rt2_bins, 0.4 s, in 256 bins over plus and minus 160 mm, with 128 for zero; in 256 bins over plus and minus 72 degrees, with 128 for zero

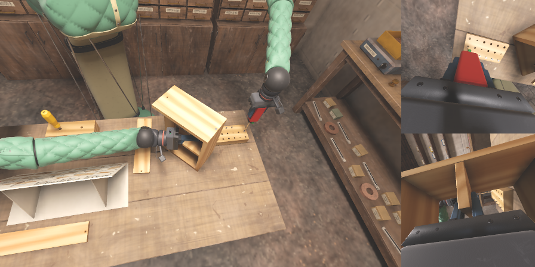R 676 107 158, 58 81 0, 0 0 -100, 15. L 721 399 197, 0 0 -100, -42 -91 0, 42. Base. Camera 950 -182 868, -35 39 -85, 58 80 13

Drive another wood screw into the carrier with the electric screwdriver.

0 128 128 128 128 128 128 255 127 128 123 128 128 128 181 128 128 128
